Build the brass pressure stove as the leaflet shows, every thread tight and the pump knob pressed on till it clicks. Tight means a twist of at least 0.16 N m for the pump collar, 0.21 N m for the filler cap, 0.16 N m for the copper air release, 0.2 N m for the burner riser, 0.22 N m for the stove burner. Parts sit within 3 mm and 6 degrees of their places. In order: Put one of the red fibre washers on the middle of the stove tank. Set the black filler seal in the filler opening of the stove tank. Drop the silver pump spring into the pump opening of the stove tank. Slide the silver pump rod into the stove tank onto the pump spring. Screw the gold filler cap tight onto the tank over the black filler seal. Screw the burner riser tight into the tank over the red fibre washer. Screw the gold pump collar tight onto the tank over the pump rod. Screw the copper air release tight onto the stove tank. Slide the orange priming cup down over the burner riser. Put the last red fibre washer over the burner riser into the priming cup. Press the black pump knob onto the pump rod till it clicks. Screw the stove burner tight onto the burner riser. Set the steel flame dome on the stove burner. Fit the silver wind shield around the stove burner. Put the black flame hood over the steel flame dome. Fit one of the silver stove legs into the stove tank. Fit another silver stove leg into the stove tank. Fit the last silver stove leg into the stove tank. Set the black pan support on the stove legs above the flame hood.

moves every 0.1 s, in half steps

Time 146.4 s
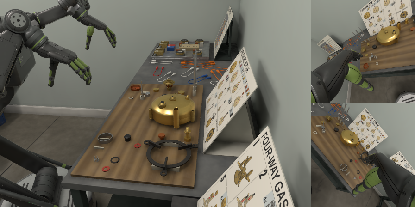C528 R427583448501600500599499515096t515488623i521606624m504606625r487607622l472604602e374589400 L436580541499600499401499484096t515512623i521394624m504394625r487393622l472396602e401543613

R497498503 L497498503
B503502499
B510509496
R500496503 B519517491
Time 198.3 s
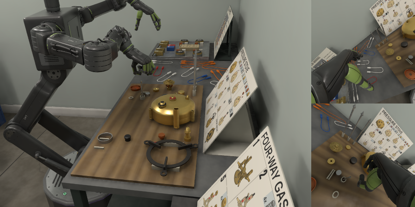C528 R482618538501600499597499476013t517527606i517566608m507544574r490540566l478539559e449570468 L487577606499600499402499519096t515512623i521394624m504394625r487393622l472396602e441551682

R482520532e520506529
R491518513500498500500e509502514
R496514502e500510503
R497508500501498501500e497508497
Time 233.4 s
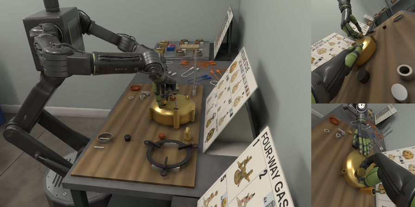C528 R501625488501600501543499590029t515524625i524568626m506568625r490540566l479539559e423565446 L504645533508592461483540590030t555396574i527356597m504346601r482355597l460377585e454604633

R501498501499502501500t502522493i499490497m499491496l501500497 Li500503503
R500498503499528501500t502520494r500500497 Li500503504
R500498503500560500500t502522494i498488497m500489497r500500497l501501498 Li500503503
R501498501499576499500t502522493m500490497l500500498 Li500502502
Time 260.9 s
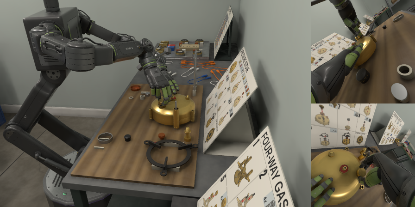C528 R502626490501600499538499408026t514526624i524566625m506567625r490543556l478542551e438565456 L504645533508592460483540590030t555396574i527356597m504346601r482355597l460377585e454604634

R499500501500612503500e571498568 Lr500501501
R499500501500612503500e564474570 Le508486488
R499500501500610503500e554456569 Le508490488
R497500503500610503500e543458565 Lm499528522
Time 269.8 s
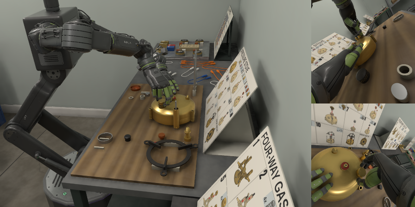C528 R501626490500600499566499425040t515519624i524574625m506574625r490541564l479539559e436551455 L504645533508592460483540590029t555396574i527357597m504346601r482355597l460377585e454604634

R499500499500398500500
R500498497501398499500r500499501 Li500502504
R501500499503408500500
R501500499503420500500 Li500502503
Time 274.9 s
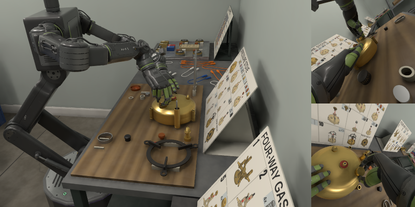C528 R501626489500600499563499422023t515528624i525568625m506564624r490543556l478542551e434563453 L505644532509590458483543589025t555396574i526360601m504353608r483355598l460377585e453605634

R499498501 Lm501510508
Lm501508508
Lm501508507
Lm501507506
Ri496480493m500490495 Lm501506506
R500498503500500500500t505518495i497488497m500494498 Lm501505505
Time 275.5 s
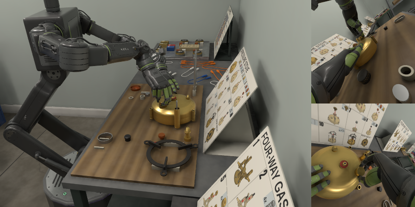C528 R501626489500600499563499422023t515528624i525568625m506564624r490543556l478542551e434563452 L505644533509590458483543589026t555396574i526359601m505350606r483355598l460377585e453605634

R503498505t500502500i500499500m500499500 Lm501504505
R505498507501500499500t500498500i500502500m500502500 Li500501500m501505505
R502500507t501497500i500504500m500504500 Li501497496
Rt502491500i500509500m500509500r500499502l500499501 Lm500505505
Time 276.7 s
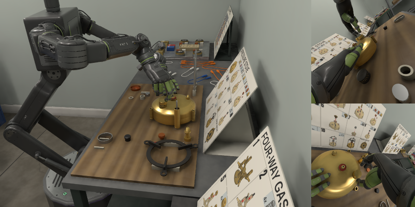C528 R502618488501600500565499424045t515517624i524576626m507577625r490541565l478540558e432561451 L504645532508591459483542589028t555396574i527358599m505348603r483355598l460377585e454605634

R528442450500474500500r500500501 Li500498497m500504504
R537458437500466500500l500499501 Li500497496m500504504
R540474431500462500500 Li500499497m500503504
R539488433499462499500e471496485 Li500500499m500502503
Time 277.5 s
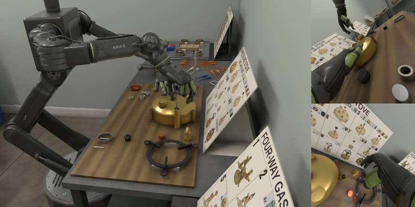C528 R518612461500600500594500466044t515517624i524576626m507577625r490541566l478539559e422560446 L504645532508591459483542589028t555396574i526358599m504347603r483355598l460377585e454605634

R527562452500474497500 Li501498496
R518564471499482499500 Li501498496
R509554487 Li500498496m500502502
R503538497 Li500498495
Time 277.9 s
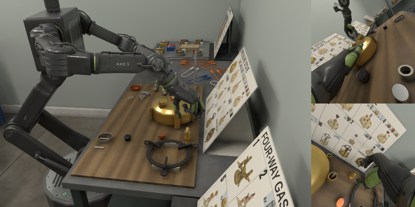C528 R523624453500600500598500480044t515517624i524576626m507577625r490541566l478539559e425565447 L504645532508591459483542589029t555396574i527358598m504347602r483355598l460377585e454605634

R499526501500500500500
R497514503 Li500499497
R497506503 Li500500501
R497500503 Li500502504m500503504
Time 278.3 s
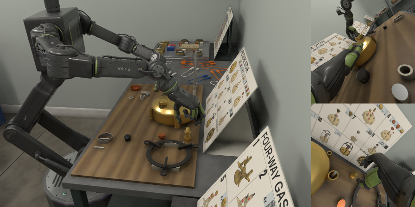C528 R523629453500600500598500480044t515517624i524576626m507577625r490541566l478539559e425566447 L504645532508591460483541590030t555396574i527355594m504346601r483355598l460377585e454605634

Li500501502
hold
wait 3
R497494503
hold
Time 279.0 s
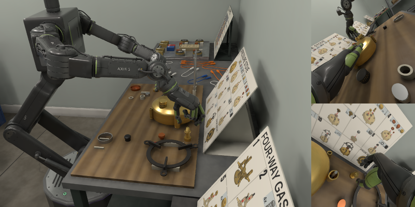C528 R523629453500600500598500480044t515517624i524576626m507577625r490541566l478539559e425566447 L504645533508591460483541590030t555396574i527356596m504346602r483355598l460377585e454605634

R497494503
hold
hold
R499512501i499499500 Lm500504504
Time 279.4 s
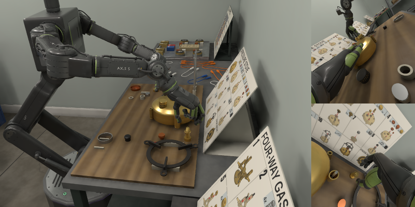C528 R523629453500600500598500480044t515517624i524576626m507577625r490541566l478539559e425566447 L504645533508591460483541590030t555396574i527356596m504346602r483355598l460377585e454605634

R497528503t500505500i499497500m500498500r500500499
R497536503t499500500i500499500m500501500r500499500
R497536503t499500500m500499500e509506505
R497536503
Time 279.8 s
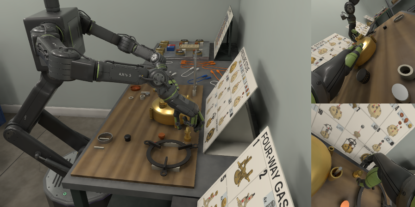C528 R523636453500600500598500480042t515519624i524575626m507577625r490540566l478539559e426568448 L504645532508591460483541590030t555396574i527356596m504347602r483355598l460377585e454605634

R499536501
R497536503
R499528504
R499522501
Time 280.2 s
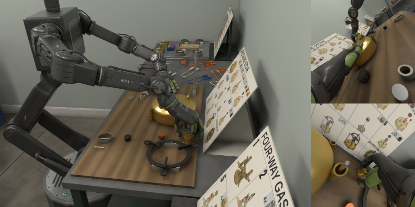C528 R523645454500600500598500480042t515519624i524575626m507576625r490540566l478539559e428571449 L504645532508591460483541590030t555396574i527356596m504347602r483355598l460377585e454605634

R500516500
Lm501504504
hold
hold
Rt500504500i500494500m500496500 Lm500504505
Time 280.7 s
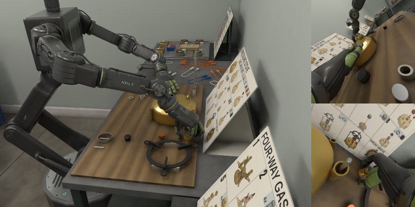C528 R523646453500600500598500480042t515519624i524575626m507575625r490540566l478539559e428572449 L504645532508591460483541590029t555396574i527356596m505347601r483355598l460377585e454605634

Lm500505506
Rt500504500i500494500m500496500 Lm500504505
Rt500504500i500494499m500496500
Rt500504500i500494500m500496500
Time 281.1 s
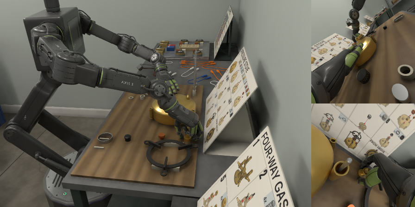C528 R523646453500600500598500480031t515523624i524567625m507570625r490540566l478539559e428572449 L504645532508591459483541590029t555396574i527356596m504347602r483355598l460377585e454605634

Rt500504500i500495500m500496500
Rt500504500i500496500m500496500
Rt500501500i500494500m500496500
Rt500499500i500499500m500496501
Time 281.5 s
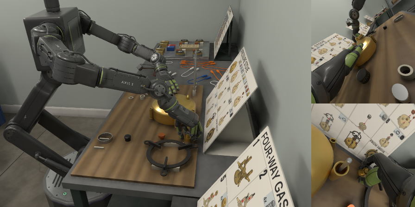C528 R523646453500600500598500480023t515526625i524563626m507565625r490540566l478539559e428572449 L504645532508591459483541590029t555396574i527356596m504347602r483355598l460377585e454605634

Rm500496501
Rm500495500
Rt501504499i499497499m500498499
Rt501511498i499494499m500497498r500501498l501500499
Rt501516496i499492498m499495497r500500497l501500497
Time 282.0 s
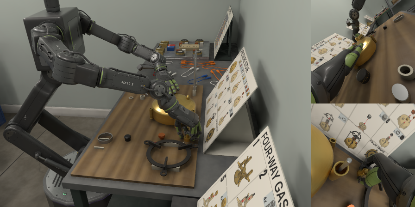C528 R523646453500600500598500480022t515525624i524561626m507562625r490540566l479539559e428572449 L504645532508591459483541590030t555396574i527356596m504347602r483355598l460377585e454605634

Rt501514497i499493498r500500497
R499488501r500500497l501500497
R499474501t501512497m500495498r500500497
R502454507501498499500r500500497l500501498
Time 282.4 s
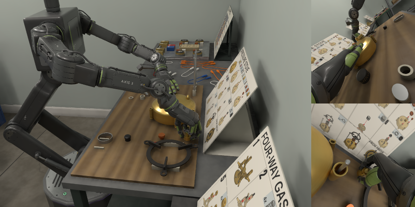C528 R523644453500600500598500480020t515526624i524561626m506562625r490540562l479539555e428571449 L504645532508591459483541590030t555396574i527356596m504347602r483355598l460377585e454605634

R508438518r500500497l500500498
R519426536500494500500t501514497i498492498l500500498
R529426558500490500500t502516496i498492497m500494498r500501497l500501498 Lm500505504
R535436574500486500500t502517495i498491497m500493497e537474522
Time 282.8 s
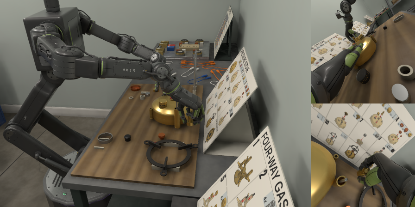C528 R526632459501600500599499483020t514527624i524561626m506562625r490540559l479540553e430567450 L504645532508591459483541590029t555396574i527356596m504347602r483355598l460377585e454605634

R536446586500484500500l500501499
R524454594499482501500r499501499l500501499 Lm501506506
R502462600500480500500 Lm501505506
R473470596499480499500
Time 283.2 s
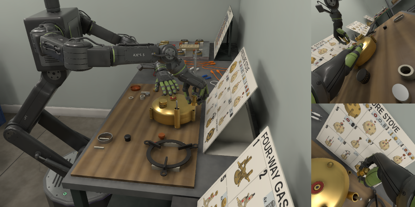C528 R532621480500600500600500498020t514527624i524561626m506562625r490541557l478541551e436563455 L505645532508591459483541590029t555396574i527356596m505347602r483355598l460377585e454605634

R444478587499480499500r500502499
R431484575501482499500
R427490561501484501500e473490482 Lm500505505
R439496547501488501500
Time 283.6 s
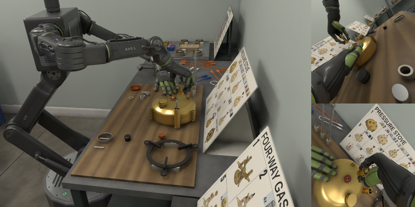C528 R519618496501600500599499511020t514527624i524561626m506562625r490543556l478542551e431561451 L504645532508591460483541590029t555396574i527356596m504347602r483355598l460377585e454605634

R458502532501492501500
R477508517 Lm500504505
R491512508
R496510502
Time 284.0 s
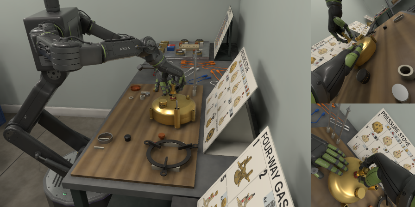C528 R513619500501600500599499515020t514527624i524561626m506562625r490543556l478542551e429562449 L504645532508591460483541590029t555396574i527356596m504347602r483355598l460377585e454605634

R499504501
R499498501
hold
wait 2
R497498503
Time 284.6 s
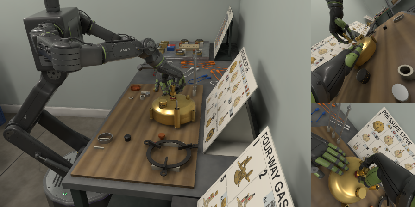C528 R513621500500600501599499515020t514527624i524561626m506562625r490543556l478542551e429562449 L504645532508591459483541589029t555396574i527356596m504347602r483355598l460377585e454605634

R496502504 Lm500504504
R498506506
R499506504
R497506503
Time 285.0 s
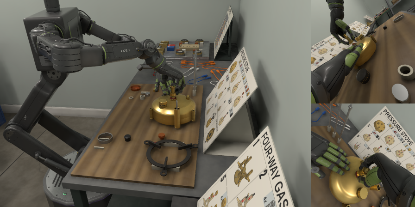C528 R513622501500600501599499515020t514527624i524561626m506562625r490543556l478542551e429563450 L504645532508591459483541590029t555396574i527356596m504347602r483355598l460377585e454605634

R497506503
R499504501
Ri499490497m500494498
hold
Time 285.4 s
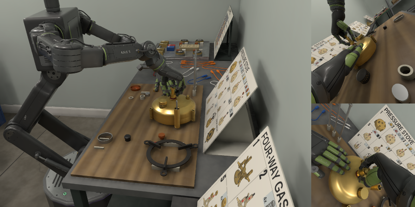C528 R513623500501600501599499514020t514527624i524561626m506562625r490543556l478542551e429563450 L504645532508591459483541590029t555396574i527356596m504347602r483355598l460377585e454605634

R496498504
hold
Rt501508498i499495498m500496498 L497504503504500501500
Rt500499500i499500500m500499500 L496508504509500502500m501503504
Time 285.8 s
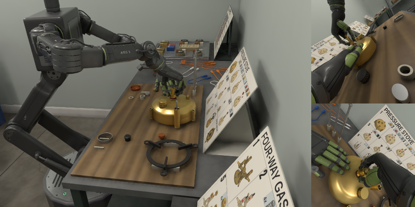C528 R513623500501600501599499514020t514527624i525561626m506562625r490543556l478542551e429563449 L504645532508591460483541590029t555396574i527356596m504347602r483355598l460377585e454605634

R496498502500496500500t500498500i500502500m500502500 L496510507513500503500
R496498499500490500500t500496500i500504500m500504500 L495514509514502505500
R494498498500474500500t501494500i500510500m500508500r500499502l500499501 L495516506516502506500i500501502m500507508
R496498499500452500500t501497500i500510499m500508499r500497503l501497503 L495520506516502506500i500502503
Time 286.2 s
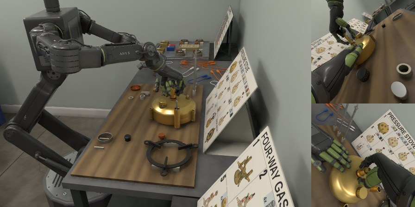C528 R512623500501600500597499524030t514523624i525566626m506568626r490543556l478541551e428563449 L504645534507593464483536592033t555396574i527354594m505343597r482353595l460377585e455602634

R499498499500436500500t501500500i499506499m500505499r500498506l501498505 L493522507516502506500m500509511r500503504
R501500499500430500500i499501500m500501500r500499504 L493524505i500504505m500511512r500504505
R501498501500430500500l500500502 Li500505506m501512514
R499498501500426500500i500499500r500500502l500500502 Li500506507m501513515r500505506
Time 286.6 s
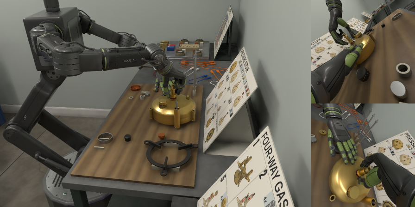C528 R512623499500600501570500572035t515522624i524572625m506572625r490540562l479539556e430566450 L504646534506594465483535592033t555396574i527353593m504342596r482352593l460377585e455602634

R499498501500420500500m500499500r500500502 Li500506507r500506507
R499498501501416499500r500500502e552512538 Li500507507m501514516r500506507
R499498501501416499500r500500502l500500502 Li501506507m501515516r500507508
R499498501500438497500r500500502 Li501507507m501516516r500508508
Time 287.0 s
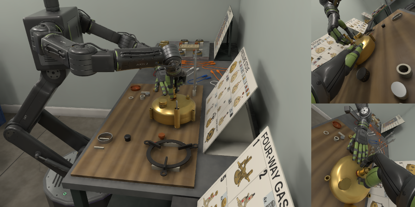C528 R512623499500600502517498598034t515522624i524571625m506571625r490540564l478539558e439569457 L504645534506593465483536592032t555396574i527355594m504343598r482353595l460377585e455602634

R499500501499472499500r500500502 Lm501516516r500508508
Li500507507
Lm501516516r500507508
L493528507i500506507m501516516r501507508
Lm501517516
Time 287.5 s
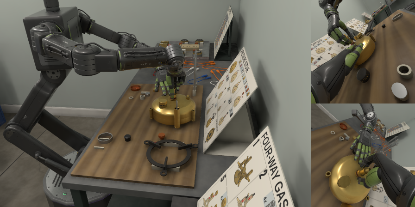C528 R512623499500600501511499599034t515522624i524571625m506571625r490540566l478539559e442569460 L504645533506593464483536592031t555396574i527356596m504344599r482355597l460377585e455602634

Lm501518517
R501500501
Lm501518517
hold
Lm501519518
hold
Rt500507500i500493500m500492500 Li500506507
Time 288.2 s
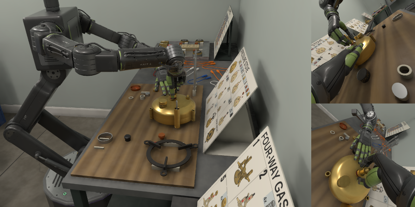C528 R513624499500600501511499599034t515522624i524571625m506571625r490540566l478539559e442569460 L504645533506593464483536592030t555396574i527357597m504345600r482355597l460377585e455602634

Rt500511500i500489500m500488500 Lm501520518
Rt500511500i500489500m500489500
Rt500498500i500498500m500500499 Li500505506m501520518
Rt501506498i499499499m499496497r500500499 Li500505505
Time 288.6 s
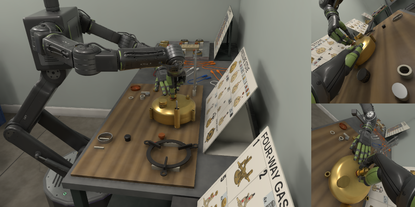C528 R513623499500600501511499599022t515527625i524563626m507564627r490540566l478539559e442569460 L504645533506593464483537591030t555396574i527357597m504345600r482355598l460377585e455602634

Rt502516495i498495498m499492496r500500497l501501498 Li500507507m501521519
Rt503523492i498490496m499488495
Rr500500497l501501497 Li500505505
R500498500500512500500t502521493i499489497m500488496r500500497 Lm501521519
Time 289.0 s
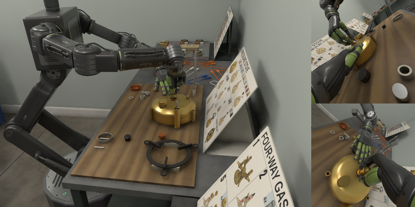C528 R513624499500600501511499599019t515530624i523564625m505564625r490540563l479540557e442569460 L504644533506593464483537591029t555396574i527357598m504346601r482356598l460377585e455602634

R500498500500550500500l500500498 Li500504504
R500498500500582500500r500500497l500500498
R499498501500586500500e449472458 Lm501521518r501505505
R499498501500580500500m500488495r500501497l500501498 Li500504504m501522519
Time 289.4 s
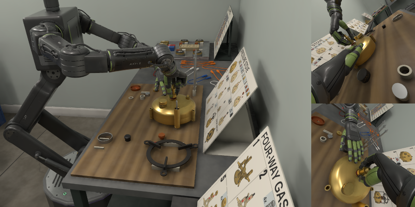C528 R512624499500600500556500583019t515530624i524563625m506564626r490540560l479540554e433567452 L504644533506593464483537591029t555396574i527357598m504346601r482356598l460377585e455602634

R500498500500576500500 Lm501521518
R500498500500574500500r500501498l500501498 Lm501522519
R499498501500570500500e493474496
R499498501500572500500 Li500503504r501504505
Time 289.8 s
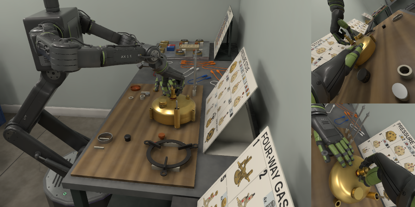C528 R512624500500600500591499542019t515530624i524563625m507564626r490541557l478541552e429561449 L504644533506593464483537591029t555396574i527357597m504346601r482356598l460377585e455602634

R499498501500574500500r499501499l500500499 Lm501523519
R500498500500576500500e522492514
R500500500500586500500 Lr500505505
R500500500500596500500 Li500504504
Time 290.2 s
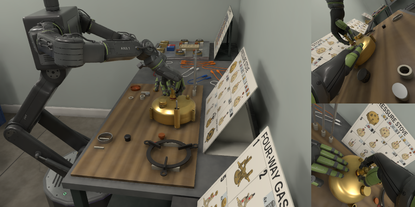C528 R512624500501600500599499486019t515530624i524563625m507564626r490542556l478541551e433559452 L504644533506593464483537591029t555396574i527357598m504346601r483356599l460377585e455601633

R500498500499600501500e559496548
R500498500499602501500 Li500504503r500504504
R500498500499602501500e565498566 Li500503502m501524519r501504503
R500498500500600500500 Lr501503503
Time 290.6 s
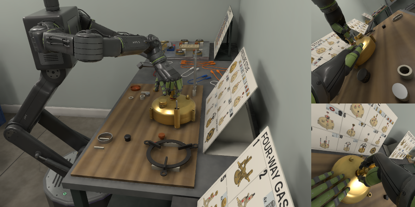C528 R513624501501600500570500429019t515529624i524563625m507564625r490542556l478541551e446559463 L504644533506593464483537591029t555396574i527357597m504346601r482356598l460377585e455602633

R500498500499600501500 Lm501524520
R499498499499600501500e551510572 Li500502503
R497500500499600501500e545492575
R497500500499600501500e540474578
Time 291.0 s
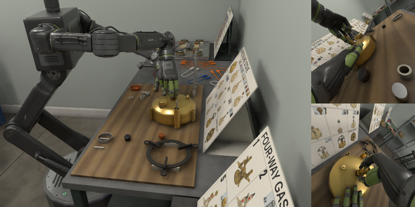C528 R514624500500600499494499400019t515529624i524563625m507563625r490542556l478541551e456560479 L504645533506593464483537592030t555396574i527356596m504345600r482355597l460377585e455602634

R497498500500600500500e536476577 Li499503504
R499498499500600500500e528490573 Lm500526522
R499498499500600500500 Lr500504505
R500498500500594500500
